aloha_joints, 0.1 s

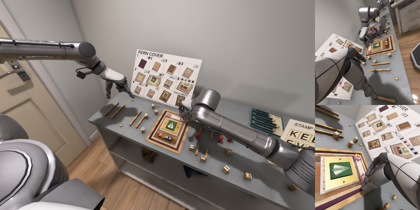R joints 62 23 -66 103 41 -70 43, 617 112 27, 1 -1 -100, 70 71 0, 0, tips 18 40 123, 20 60 125, 7 48 68, -11 47 60. L joints 88 105 -93 120 127 -47 -42, 500 421 153, 0 0 -100, -50 87 0, 73, tips 9 10 133, 16 -112 134, 7 -47 80, -11 -44 71. Torso joints 653. Base. Head 26 41. Camera 131 39 539, 68 32 -66, 43 -90 0
[1.540, 1.841, -1.618, 2.093, 2.217, -0.818, -0.741, 0.71, 0.009, 0.010, 0.133, 0.016, -0.112, 0.134, 0.007, -0.047, 0.080, -0.011, -0.044, 0.071, 1.087, 0.402, -1.149, 1.793, 0.717, -1.213, 0.757, 0.00, 0.018, 0.040, 0.123, 0.020, 0.060, 0.125, 0.007, 0.048, 0.068, -0.011, 0.047, 0.060, 0.653, 0.000, 0.000, 0.000, 0.446, 0.722]

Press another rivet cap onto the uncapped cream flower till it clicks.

[1.539, 1.838, -1.619, 2.091, 2.217, -0.817, -0.742, 0.70, 0.009, 0.009, 0.134, 0.016, -0.112, 0.135, 0.006, -0.047, 0.080, -0.011, -0.043, 0.071, 1.088, 0.401, -1.149, 1.792, 0.719, -1.213, 0.756, 0.00, 0.018, 0.047, 0.120, 0.021, 0.053, 0.121, 0.007, 0.048, 0.068, -0.011, 0.047, 0.060, 0.653, 0.000, 0.000, 0.000, 0.445, 0.722]
